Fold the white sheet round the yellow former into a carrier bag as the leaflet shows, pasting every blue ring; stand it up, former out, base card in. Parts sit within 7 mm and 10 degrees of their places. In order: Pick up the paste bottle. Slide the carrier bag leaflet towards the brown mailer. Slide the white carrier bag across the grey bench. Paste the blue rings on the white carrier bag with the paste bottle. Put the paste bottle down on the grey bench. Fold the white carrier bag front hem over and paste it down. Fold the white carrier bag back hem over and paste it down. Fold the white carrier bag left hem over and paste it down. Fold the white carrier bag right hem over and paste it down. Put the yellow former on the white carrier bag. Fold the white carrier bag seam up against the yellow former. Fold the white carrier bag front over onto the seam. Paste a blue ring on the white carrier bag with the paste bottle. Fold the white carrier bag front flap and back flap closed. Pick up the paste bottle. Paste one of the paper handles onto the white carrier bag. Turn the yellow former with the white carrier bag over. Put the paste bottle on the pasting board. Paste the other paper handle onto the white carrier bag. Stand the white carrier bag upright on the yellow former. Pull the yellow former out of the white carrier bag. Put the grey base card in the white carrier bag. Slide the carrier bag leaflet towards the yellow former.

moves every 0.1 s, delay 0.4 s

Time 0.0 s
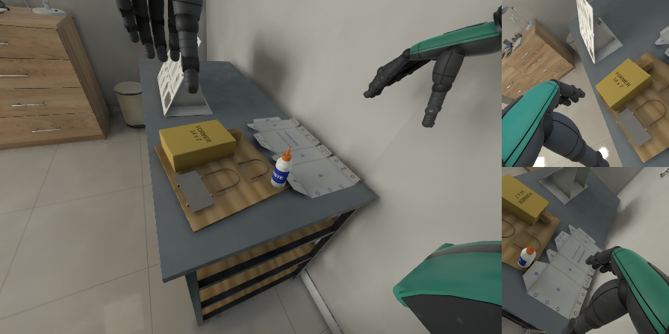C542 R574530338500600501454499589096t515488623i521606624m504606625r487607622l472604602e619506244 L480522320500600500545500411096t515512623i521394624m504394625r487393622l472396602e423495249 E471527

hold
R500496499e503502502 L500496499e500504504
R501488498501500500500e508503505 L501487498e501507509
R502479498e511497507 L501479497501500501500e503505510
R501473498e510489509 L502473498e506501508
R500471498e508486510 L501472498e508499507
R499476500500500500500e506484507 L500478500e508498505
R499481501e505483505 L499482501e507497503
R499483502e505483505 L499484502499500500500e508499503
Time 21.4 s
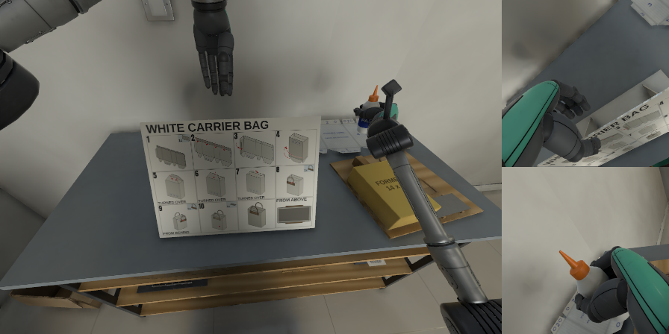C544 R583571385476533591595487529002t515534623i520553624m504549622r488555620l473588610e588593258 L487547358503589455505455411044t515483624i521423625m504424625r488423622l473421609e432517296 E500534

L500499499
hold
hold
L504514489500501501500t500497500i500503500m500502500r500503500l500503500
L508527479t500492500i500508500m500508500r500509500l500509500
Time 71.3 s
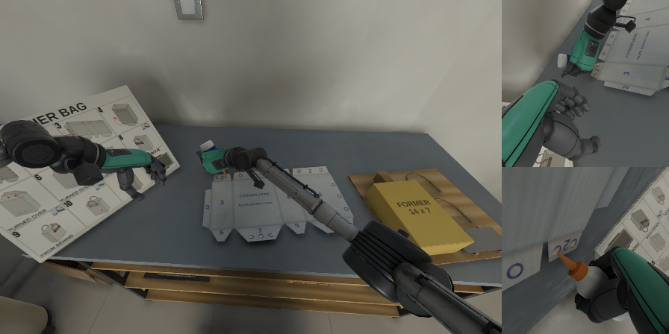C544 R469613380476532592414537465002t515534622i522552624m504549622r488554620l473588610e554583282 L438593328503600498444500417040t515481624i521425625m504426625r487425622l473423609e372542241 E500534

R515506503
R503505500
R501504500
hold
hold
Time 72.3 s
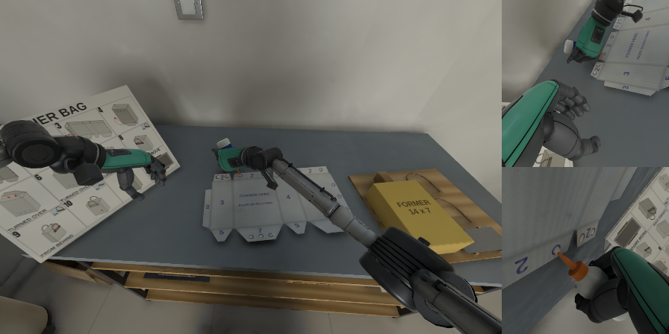C544 R482613383484532593410535473002t515534622i522552624m504549622r488554620l473588610e561585280 L438593328503600498444500417040t515481624i521425625m504426625r487425622l473423609e372542241 E500534

R522492504500504501500
R535497506499507501500t502512497i498493498
R542499507498509502500
R541500507499509502500
R529504505500506501500i500490496
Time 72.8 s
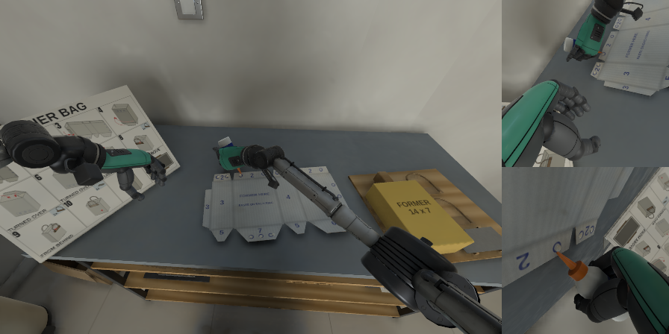C544 R486611384486532594409534475003t516533623i522552624m504549622r488553620l473588610e564585279 L438593328503600498444500417040t515481624i521425625m504426625r487425622l473423609e372542241 E500534

R516506503
R506506501
R501504500
Ri499493497
R500500499
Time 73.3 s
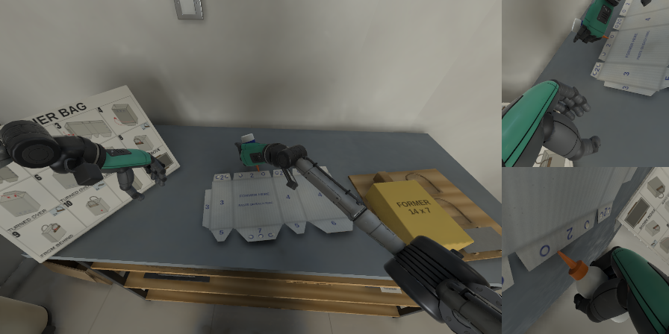C544 R503612387496533594406532485003t516533623i521553624m504549622r488553620l473588610e572587276 L438593328503600498444500417040t515481624i521425625m504426625r487425622l473423609e372542241 E500534

hold
hold
R502495500
R505491501500501500500
R514492502499503501500e504501497
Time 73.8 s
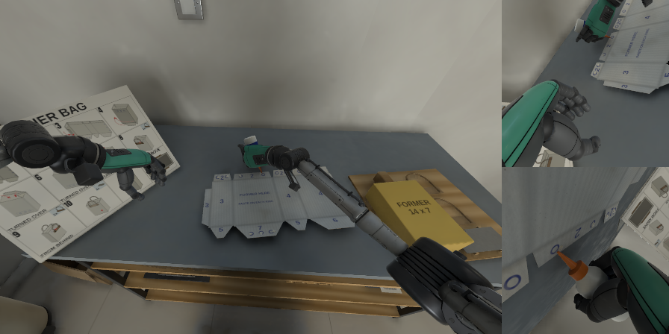C544 R504613387496533594406532485002t516534623i521552623m504549622r488553620l473588610e573587276 L438593328503600498444500417040t515481624i521425625m504426625r487425622l473423609e372542241 E500534

R523497503499505501500t500511497i499493498
R527499504499506501500
R526500505500505501500
R519503503500503501500
R510506501
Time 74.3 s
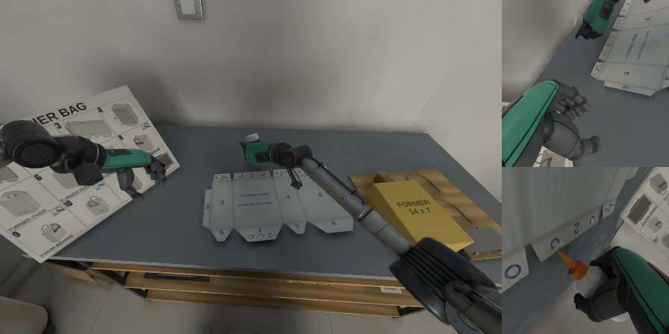C544 R508611387499534594406531488002t516534623i521553623m504549622r488553620l473588610e575587275 L438593328503600498444500417040t515481624i521425625m504426625r487425622l473423609e372542241 E500534

R504506500500501500500
R501504500
hold
hold
hold
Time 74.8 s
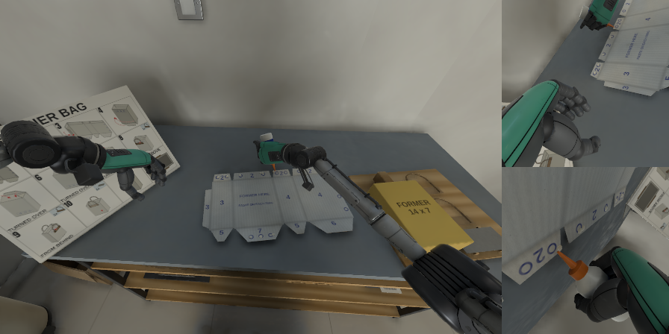C544 R518613389504534594405530493002t516534623i521554624m504549622r488553620l473588610e578587273 L438593328503600498444500417040t515481624i521425625m504426625r487425622l473423609e372542241 E500534

R501494500
R505491501
R519492504500503500500
R531498506499506501500
R525503505
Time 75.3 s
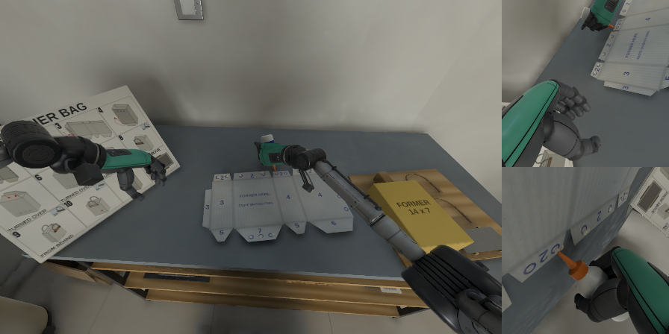C544 R518613389505534594405530494002t515534623i521554624m504549622r488553620l473588610e578587273 L438593328503600498444500417040t515481624i521425625m504426625r487425622l473423609e372542241 E500534

R512506503
R503505501
R501503500
R500502499
hold
